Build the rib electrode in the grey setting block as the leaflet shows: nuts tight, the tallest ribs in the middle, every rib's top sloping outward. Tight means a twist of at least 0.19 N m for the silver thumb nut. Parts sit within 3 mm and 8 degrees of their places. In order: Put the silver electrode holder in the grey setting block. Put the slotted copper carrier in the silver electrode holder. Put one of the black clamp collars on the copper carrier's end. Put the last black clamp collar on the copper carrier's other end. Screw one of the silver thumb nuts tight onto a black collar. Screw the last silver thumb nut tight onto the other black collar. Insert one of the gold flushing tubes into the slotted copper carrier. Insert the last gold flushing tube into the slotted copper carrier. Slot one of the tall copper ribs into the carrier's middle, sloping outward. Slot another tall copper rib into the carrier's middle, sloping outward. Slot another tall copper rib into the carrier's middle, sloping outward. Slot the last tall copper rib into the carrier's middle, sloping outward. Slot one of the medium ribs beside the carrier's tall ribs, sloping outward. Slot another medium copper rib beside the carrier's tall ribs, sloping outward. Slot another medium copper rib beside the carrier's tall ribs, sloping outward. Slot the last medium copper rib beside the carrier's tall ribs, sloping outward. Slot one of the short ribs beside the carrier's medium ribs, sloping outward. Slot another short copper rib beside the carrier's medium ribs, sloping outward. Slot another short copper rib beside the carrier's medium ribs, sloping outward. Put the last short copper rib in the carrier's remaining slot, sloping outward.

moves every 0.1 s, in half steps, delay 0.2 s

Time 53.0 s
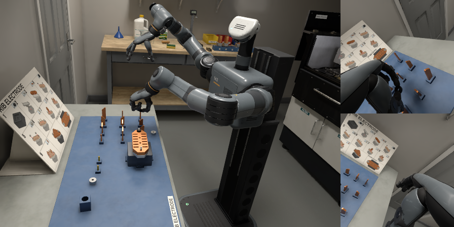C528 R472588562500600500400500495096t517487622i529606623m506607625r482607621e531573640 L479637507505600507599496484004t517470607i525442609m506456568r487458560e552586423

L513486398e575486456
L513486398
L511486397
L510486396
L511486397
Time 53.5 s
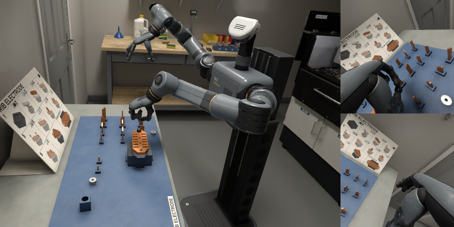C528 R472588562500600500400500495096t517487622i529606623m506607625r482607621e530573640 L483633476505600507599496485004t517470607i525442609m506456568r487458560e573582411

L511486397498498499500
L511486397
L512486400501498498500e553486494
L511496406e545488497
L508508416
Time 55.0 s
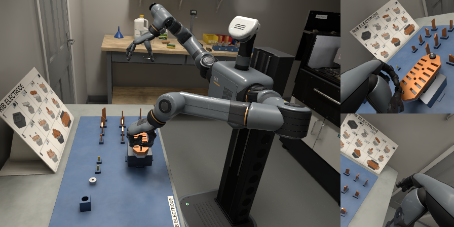C528 R472588562500600500400500495096t517487622i529606623m506607625r482607621e530572640 L486636439506600508599495486004t517470607i525442609m506456568r487458560e595581406

L500510500
L500510500
L500510500
L500510500
L500510500
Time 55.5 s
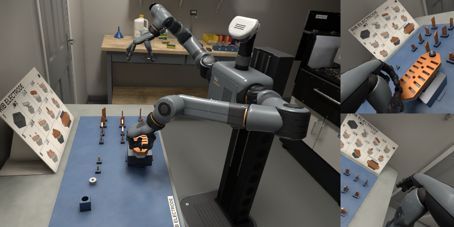C528 R472588562500600500400500495096t517487622i529606623m506607625r482607621e530572640 L486638439506600508599495486004t517470607i525442609m506456568r487458560e594582406

L500508500
L500508500
hold
hold
hold
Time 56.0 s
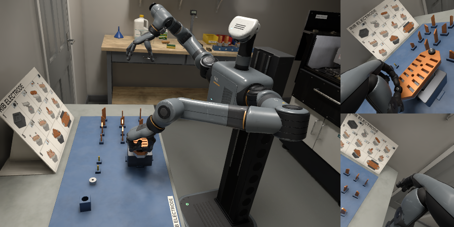C528 R472588562500600500400500495096t517487622i529606623m506607625r482607621e530572640 L486641439506600508599495486004t517470607i525442609m506456568r487458560e594582406

Lt501499500i500502499
Lt501500500i500501500
Lt500501500i500499500
Lt500502500i500498500
Lt499503500i500497500
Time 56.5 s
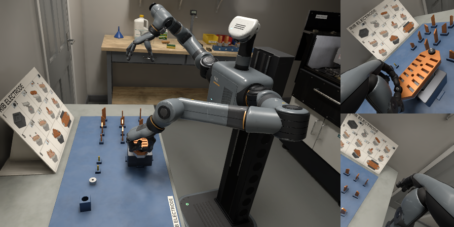C528 R472588562500600500400500495096t517487622i529606623m506607625r482607621e530572640 L486640439506600508599495486005t517471608i525441609m506456568r487458560e594582406

Lt499503500i500497500
Lt500504500i501493500m500500503r500501502
Lt501501500m500500505r500501504
Lm500500505r500501505
Lm500500504
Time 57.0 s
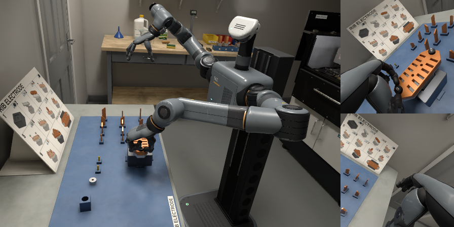C528 R472588562500600500400500495096t517487622i529606623m506607625r482607621e530572640 L486640439506600508599495486013t517475608i526434609m506456571r487459563e594582406

L502492501r500500503
L502474501
L500450500m500500501
L500428500
L500414500
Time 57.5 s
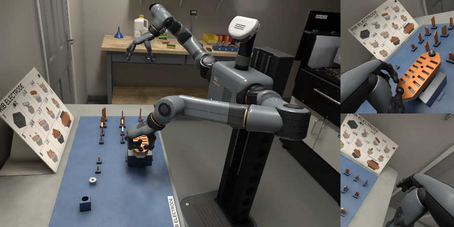C528 R472588562500600500400500495096t517487622i529606623m506607625r482607621e530572640 L487635439506600508599496486013t517474608i526433609m506457574r487460567e595581406

L500406500
L500410500e496474507
L500422500
L500444500
L500476500
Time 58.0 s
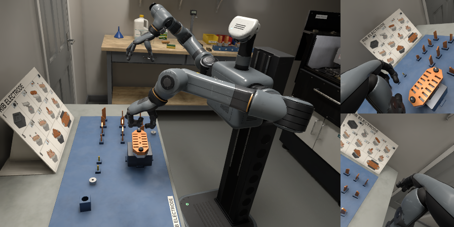C528 R472588562500600500400500495096t517487622i529606623m506607625r482607621e530572640 L486612439505600507599496487013t517474608i526433609m506457575r487460567e594575408

L500494500
hold
hold
B500500505
B500500519
L501500498 B499500539
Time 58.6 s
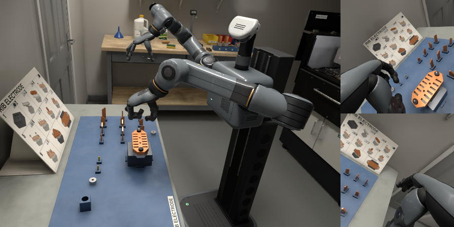C528 R472588562500600500400500495096t517487622i529606623m506607625r482607621e530572640 L487609439506600507599495487013t517474608i526433609m506457575r487460567e594575408

R501500494 L503500495 B499500553
L504500493499498502500 B499500556
B499500547
L501500503500500500500 B500500530
R499500506 B501500510
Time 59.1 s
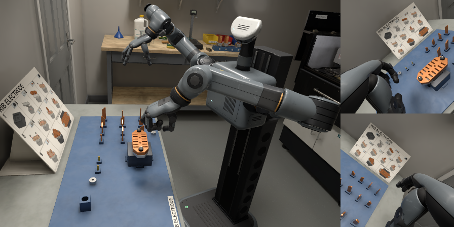C528 R470588538500600500403500478096t517487622i529606623m506607625r482607621e514572626 L506609420504600508600496505013t517474608i526433609m506457575r487460567e617574409

R496500507 L494498506
hold
hold
hold
hold
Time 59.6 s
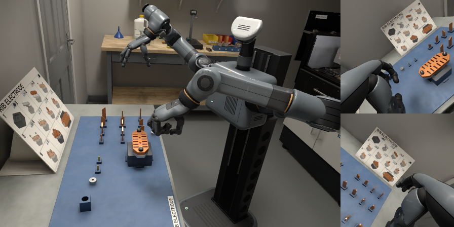C528 R469588537500600500403500476096t517487622i529606623m506607625r482607621e512572625 L507609419504600508600496506013t517474608i526433609m506457575r487460567e619575409

hold
hold
Lt500501502i500498503
Lt500509510i501489512
Lt500519515i502474515
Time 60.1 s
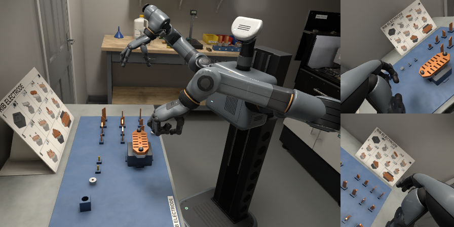C528 R469588537500600500403500476096t517487622i529606623m506607625r482607621e512572625 L507608419504600508600496506014t517475608i526432610m506457575r487460567e619575409

Lt500531513i503471511
Lt500529505i502477503
Lt500519499
Lt500509498i501494499
hold
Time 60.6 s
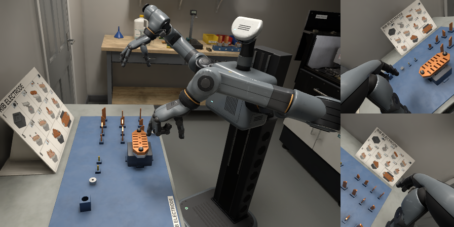C528 R469588537500600500403500476096t517487622i529606623m506607625r482607621e512572625 L508608419504600508600496506066t517509623i529397625m506457575r487460567e619575409

hold
L479490500500494500500t500499500i500501500
L455486499497488501500t500493502i499507501
R499500502 L436504500497484501500t500488502i499511501
L428528498497480501500t500486501i499509499
L427540497497478501500
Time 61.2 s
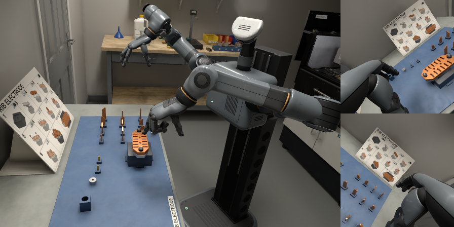C528 R470588537500600500403500476096t517487622i529606623m506607625r482607621e512572625 L502607419503600507599496512063t517510623i528403626m506457575r487460567e611575409

L427542497496478503500t500495499i500505499
R501500498 L427542497495478502500t500495499i499509500
L427542497495478502500t500490500i499512500e430512513
L427542497496478503500t500489500i499511500e430512517
L427540497496480503500t500490500i499511500e425516522
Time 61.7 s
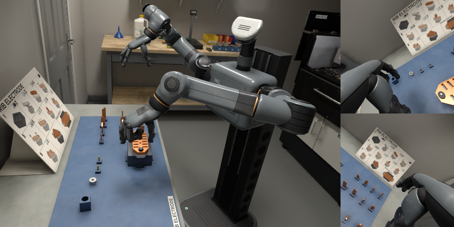C528 R470588537500600500403500476096t517487622i529606623m506607625r482607621e512572625 L482617418502600505595496532043t517495624i527416625m506457575r487460567e592579410

L427542497496480500500t500492500i500505500e424518528
L427542497496478500500t500493500i500504500
L428544498495478502500t500502500i500504500
L431546498495480502500t500499499i500507499m500500498r500500498
L445554498497484501500t500497500i500501500m500499500r500501500
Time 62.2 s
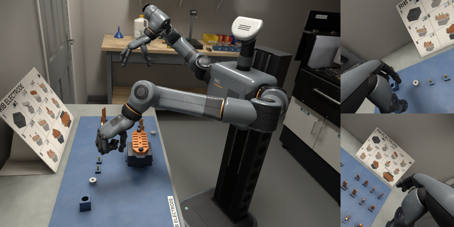C528 R469588537500600500403500476096t517487622i529606623m506607625r482607621e512572625 L462629417502600502587497550023t517482624i526428625m506457575r487460567e571584418

L458562498497488501500i500501499r500501500
L472566497497492501500i500497500m500500501r500500501
L483566498499494502500
L489564499499496502500e487524511
L494558499
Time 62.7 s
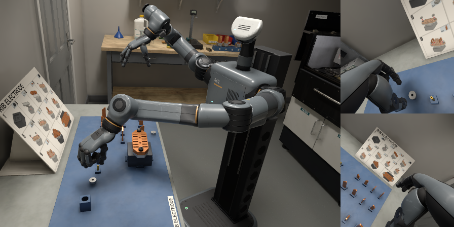C528 R469588537500600500403500476096t517487622i529606623m506607625r482607621e512572625 L449644417502600500580498560019t517479624i526431624m506456575r487460566e560593427

L498536499
hold
hold
hold
hold
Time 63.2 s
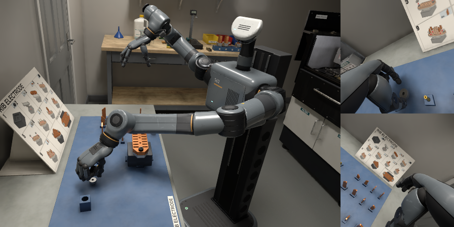C528 R469588537500600500403500476096t517487622i529606623m506607625r482607621e512572625 L448654417501600500580499561020t517479624i526430625m506456575r487460567e559596428

hold
hold
L499498502
hold
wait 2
L503512499
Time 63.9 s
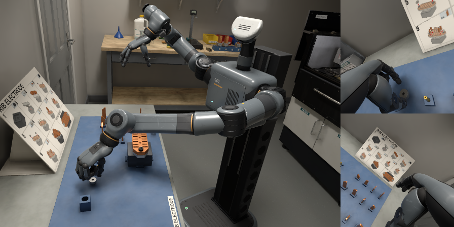C528 R469588537500600500403500476096t517487622i529606623m506607625r482607621e512572625 L448654417501600500580499561020t517479624i526430625m506456575r487460567e559596428

L503522499
L503524499
L500520500
L500512500
L500504500
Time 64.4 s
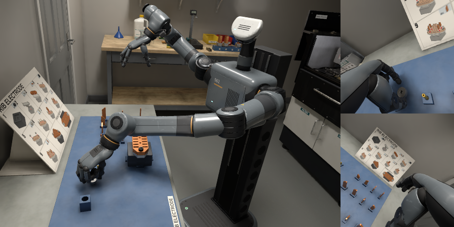C528 R469588537500600500403500476096t517487622i529606623m506607625r482607621e512572625 L449658417501600500580499561020t517479624i526430625m506456575r487460567e559598428

hold
hold
Lt500494500i500504501
hold
Lt500494500i500505500
Lt499495499i499508499
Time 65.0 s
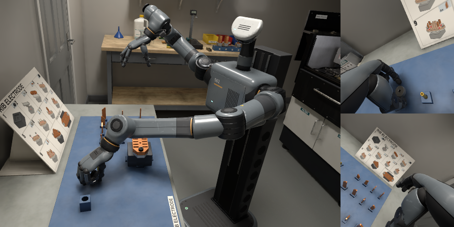C528 R469588537500600500403500476096t517487622i529606623m506607625r482607621e512572625 L448659417501600500580499561014t517474624i525431626m506456575r487460567e559599428

Lt499495499i499508499
Lt500495500
Lt501497499i500504498
Lt502493498i500507497m500500497r500500497
Lt502491497i499509497
